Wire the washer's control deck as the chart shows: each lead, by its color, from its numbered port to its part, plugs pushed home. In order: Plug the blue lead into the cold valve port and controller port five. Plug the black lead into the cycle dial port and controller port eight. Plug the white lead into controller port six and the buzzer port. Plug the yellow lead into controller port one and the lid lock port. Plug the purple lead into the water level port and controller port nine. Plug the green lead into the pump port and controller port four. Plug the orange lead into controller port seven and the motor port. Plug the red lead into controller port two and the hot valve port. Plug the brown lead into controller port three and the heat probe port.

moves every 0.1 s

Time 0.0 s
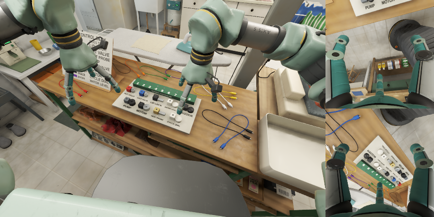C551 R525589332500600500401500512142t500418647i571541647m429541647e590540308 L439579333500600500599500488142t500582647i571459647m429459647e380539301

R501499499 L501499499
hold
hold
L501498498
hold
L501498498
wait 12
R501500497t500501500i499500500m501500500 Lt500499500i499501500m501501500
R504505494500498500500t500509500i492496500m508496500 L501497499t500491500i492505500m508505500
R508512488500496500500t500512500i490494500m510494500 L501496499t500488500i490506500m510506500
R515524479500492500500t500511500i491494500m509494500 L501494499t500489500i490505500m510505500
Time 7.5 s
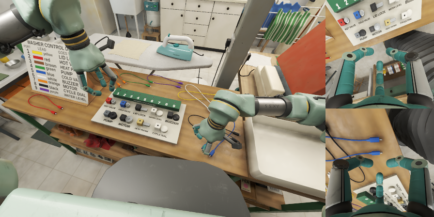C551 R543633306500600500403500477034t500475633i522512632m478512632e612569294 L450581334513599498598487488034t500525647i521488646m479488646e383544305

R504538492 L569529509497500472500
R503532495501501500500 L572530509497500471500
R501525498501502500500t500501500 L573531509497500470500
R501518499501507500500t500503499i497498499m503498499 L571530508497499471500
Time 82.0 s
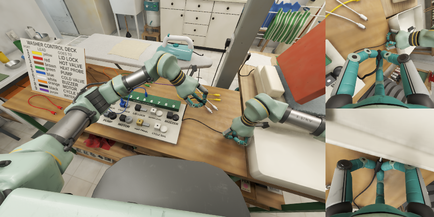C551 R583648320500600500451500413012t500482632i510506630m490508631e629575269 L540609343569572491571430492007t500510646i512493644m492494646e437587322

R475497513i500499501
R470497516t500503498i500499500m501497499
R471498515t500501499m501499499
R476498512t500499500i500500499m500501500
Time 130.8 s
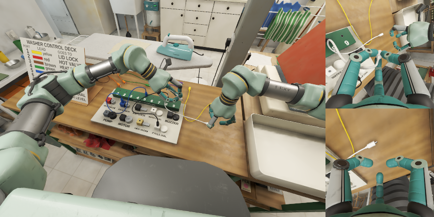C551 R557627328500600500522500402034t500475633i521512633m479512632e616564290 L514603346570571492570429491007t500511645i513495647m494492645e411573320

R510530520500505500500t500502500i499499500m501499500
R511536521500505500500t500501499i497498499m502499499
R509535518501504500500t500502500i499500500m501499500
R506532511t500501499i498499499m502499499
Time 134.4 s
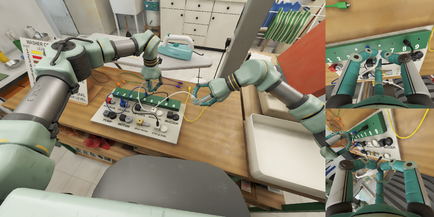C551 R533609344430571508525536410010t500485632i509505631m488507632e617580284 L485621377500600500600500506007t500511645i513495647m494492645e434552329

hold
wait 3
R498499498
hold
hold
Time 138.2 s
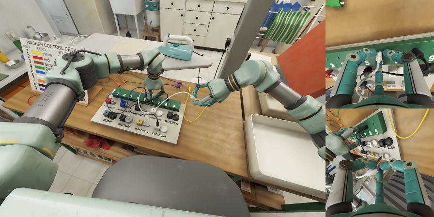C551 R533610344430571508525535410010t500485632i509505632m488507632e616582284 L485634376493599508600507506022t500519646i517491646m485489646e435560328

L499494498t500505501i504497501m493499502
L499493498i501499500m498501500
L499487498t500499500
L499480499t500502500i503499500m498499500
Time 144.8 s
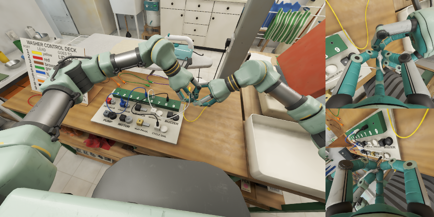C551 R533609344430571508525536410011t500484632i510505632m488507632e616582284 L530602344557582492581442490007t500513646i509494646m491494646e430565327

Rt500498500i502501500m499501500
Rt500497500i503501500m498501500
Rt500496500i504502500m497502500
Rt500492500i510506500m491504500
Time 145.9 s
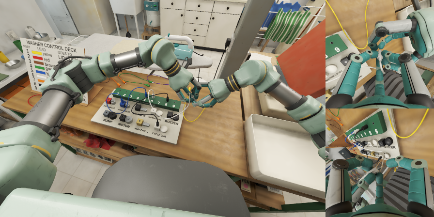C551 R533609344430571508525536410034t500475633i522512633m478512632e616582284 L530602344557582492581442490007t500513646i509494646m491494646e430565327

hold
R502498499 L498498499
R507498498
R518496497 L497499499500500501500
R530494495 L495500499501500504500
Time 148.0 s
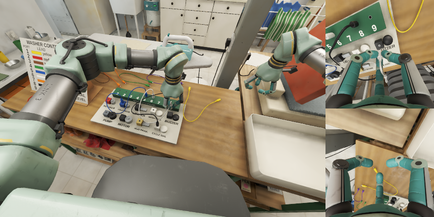C551 R611612367506599514448515416034t500475633i522512633m478512632e618556289 L508621348500600499599500488007t500513646i509494646m491494646e440551329

hold
hold
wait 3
L498502499
L498505499
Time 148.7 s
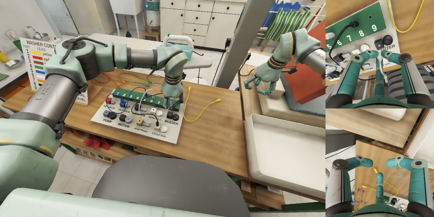C551 R611612368506599514448515416034t500475633i522512633m478512632e618557289 L508621348500600500599500488007t500513646i509494646m491494646e440551329

L498511499500500501500
L498516499
L498518499
L498518499
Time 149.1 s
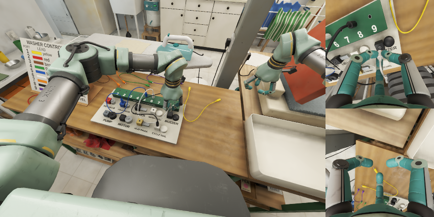C551 R611612368506599514448515416034t500475633i522512633m478512632e618557289 L507626348499600499599501488007t500513646i509494646m491494646e441554329

L499515499
L499513499
L499512499
L499511499
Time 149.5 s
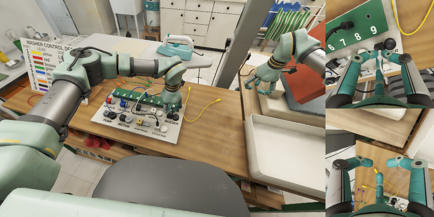C551 R611612368506599514448515416034t500475633i522512633m478512632e618557289 L507631349499600499599501488007t500513646i509494646m491494646e441557329

L499511499
L499510499
hold
hold
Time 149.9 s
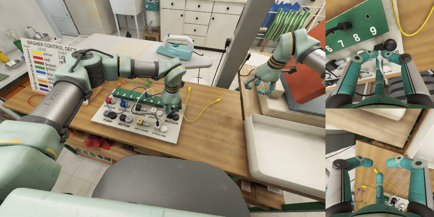C551 R611612368506599514448515416034t500475633i522512633m478512632e618557290 L507632349499600500599501488006t500512646i509493646m491494646e442558330

L499506499
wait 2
L499505499t500478486i473517478m526516479
L499504499t500489493i486509489m513508490
L499503499t500504499i503500499m497499499
L499502499t500509501i509496501m491496501
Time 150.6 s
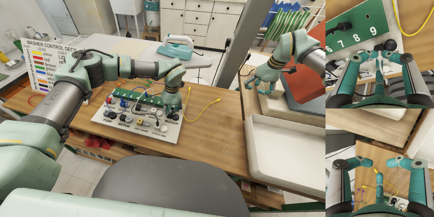C551 R611612368506599514448515416034t500475633i522512633m478512632e618557290 L507633349499600500599501488011t500515645i511493645m489493645e442558329

L499501499t500510502i510496502m490495502
L499498499i509496502m490495502
L498495498t500502501i503498501m496498501
L498491498t500499500m499500500
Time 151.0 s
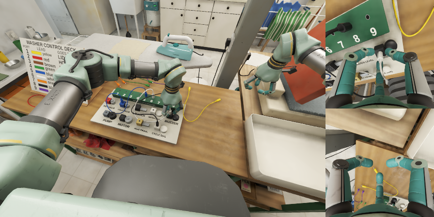C551 R611612368506599514448515416034t500475633i522512633m478512632e618557289 L507633349499600499599501488029t500523647i519489647m480488647e441558329

L498483498i499500500m501501500
L499473499t500503500i502499500m498499500
L499458499t500503500
L499445499m497499500
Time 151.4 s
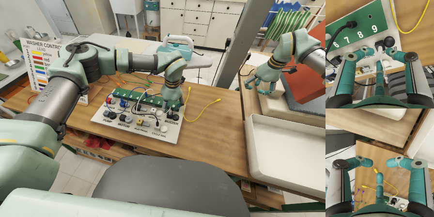C551 R611612368506599514448515416034t500475633i522512633m478512632e618556289 L507623348499600500599501488032t500525647i521488647m479488647e441553329

L499434499e501462499
L499431499
L499440498m501500500
L499454499m501500500
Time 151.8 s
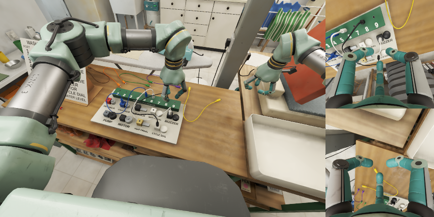C551 R611613368506599514448515416034t500475633i522512633m478512632e618557289 L507602349499600500599501488033t500525647i521488647m478488647e440540329

L499474498
hold
L499496499
hold
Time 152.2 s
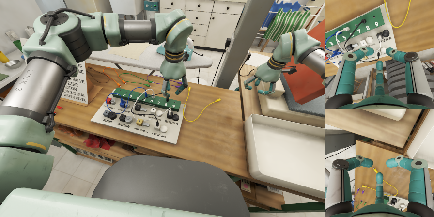C551 R611613368506599514448515416034t500475633i522512633m478512632e618557289 L507598348499600499599501488033t500525647i521488647m479488647e440536328

hold
hold
B501501504
B502505516
B504511534
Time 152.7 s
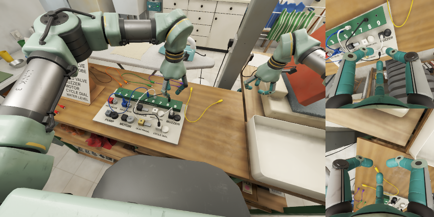C551 R611613368506599514448515416034t500475633i522512633m478512632e618557288 L507598349499600500599501488033t500525647i521488647m479488647e440536329

B506517550
B508521562
B509524569
B509524571
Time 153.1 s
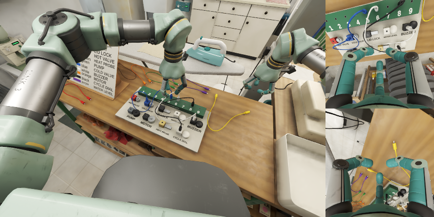C551 R611613368506599514448515416034t500475633i522512633m478512632e620557285 L507598349499600499599501488033t500525647i521488647m479488647e443536328

B508522566
B506519557
B505514542
B503508524
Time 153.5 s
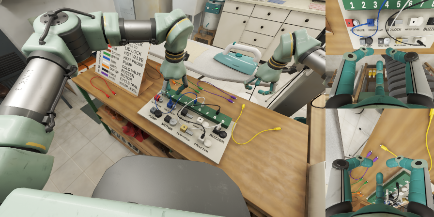C551 R612612367507599514448515416034t500475633i522512633m478512632e620557287 L508598348500600499599500488033t500525647i521488647m479488647e443536328

hold
hold
hold
hold
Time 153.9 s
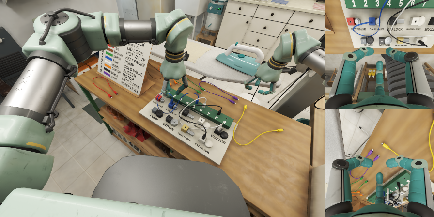C551 R611613368506599514448515416034t500475633i522512633m478512632e617557289 L507598348499600500599501488033t500525647i521488647m479488647e440536328

hold
hold
hold
hold
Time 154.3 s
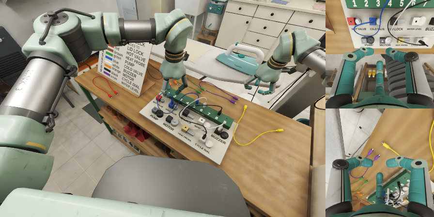C551 R611613368506599514448515416034t500475633i522512633m478512632e618557289 L507598348499600499599501488033t500525647i521488647m479488647e440536328

hold
hold
hold
hold
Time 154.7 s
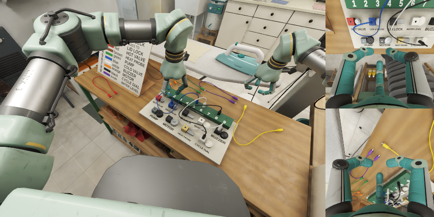C551 R611613368506599514448515416034t500475633i522512633m478512632e618557289 L507598349499600499599501488033t500525647i521488647m479488647e440536328

hold
hold
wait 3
R500505499 L508498497499500493500
R502513499 L518498495499500485500
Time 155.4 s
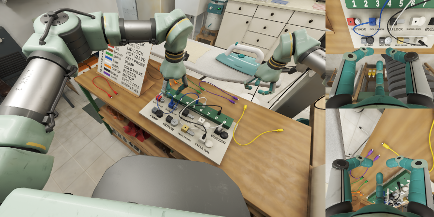C551 R611613368506599514448515416034t500475633i522512633m478512632e618557289 L508598348500600499599500488033t500525647i521488647m479488647e440536328

R505527500500501500500 L536498491497500472500
R508538500 L550497489496500461500
R510547501500502500500 L559496487495499454500
R511550501t500502500 L559496487495499453500
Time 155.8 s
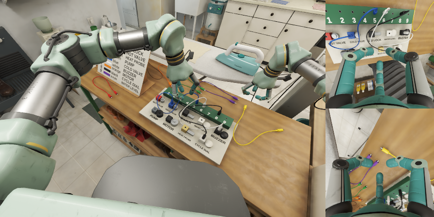C551 R614624368506599514447515416034t500475633i522512633m478512632e617563289 L524597345537593495592462489033t500525647i521488647m479488647e434551329

R509548501501502500500i499500500m501499501 L548496490496499461500
R507543500 L534497493497499471500
R504536499 L518497496498499483500
R501529498t500504500i497498500m504498500
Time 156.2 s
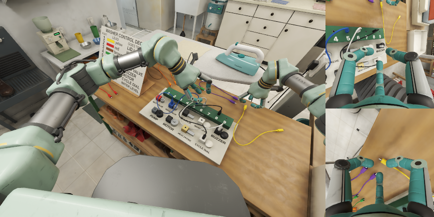C551 R617640369506599514446515417032t500477633i521512633m479512633e614571290 L539596343569572492572431492033t500525647i521488647m479488647e432569327

R500521498i496497500m505498500 L501498498
R499515499t500504500i496497500m505498500
R499509499t500504500i496498500m505497500
R498504499i496498500m505497500
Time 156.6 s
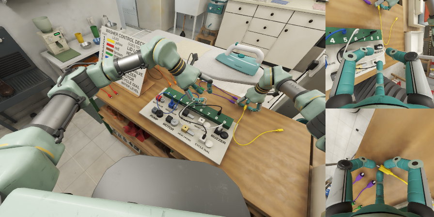C551 R617647369506599514446515417021t500482633i517509633m485509633e612575290 L539596343570571492570429492033t500525647i521488647m479488647e432570327

Rt500504500i496498500m505497500
R499499498t500504500i496498500m505497500
R499499498t500504500i500501500m500500499
Rt500500499i498499499m502499498
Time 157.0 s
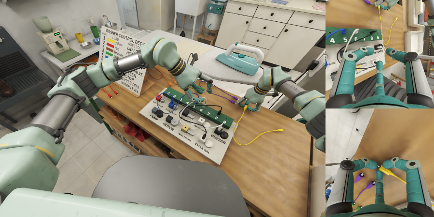C551 R617648369506599514446516417014t500486633i514508633m488507634e612576290 L539596343570571492570429492033t500525647i521488647m479488647e432570327

Rt500502498i495498497m505497496
R499498498t500503497i492496495m508496495
R499490498t500505497i492496495m509496495
R498480498
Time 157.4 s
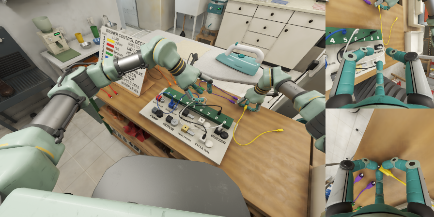C551 R617647369506599514446515417012t500486632i513507632m488505632e612575290 L539596343570571492570429492033t500525647i521488647m479488647e432570327

R496464496500502502500
R491452493500506506500
R483443485499513513500
R474440479498520519500t500503498
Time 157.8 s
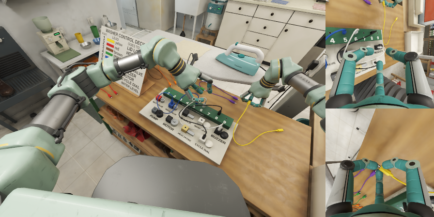C551 R615634367501599514440512421011t500487632i513507632m489505632e617569288 L539596343570571492570429492033t500525647i521488647m479488647e432570327

R467440472496526525500
R462442468494530528500
R460449466491531531500
R458460465488532532500
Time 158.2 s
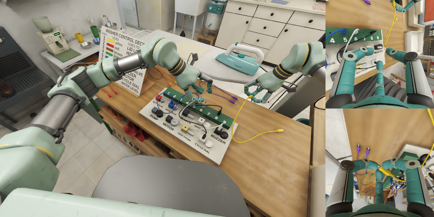C551 R603615358476596513418487444011t500487632i514507632m489505632e625564280 L539596343570571492570429492033t500525647i521488647m479488647e432570327

R457474464485531533500 L501499498
R457485464482531532500 L505499498
R458493464480529531500 L513499497
R460499467479526529500i492497495m508498496 L522499496
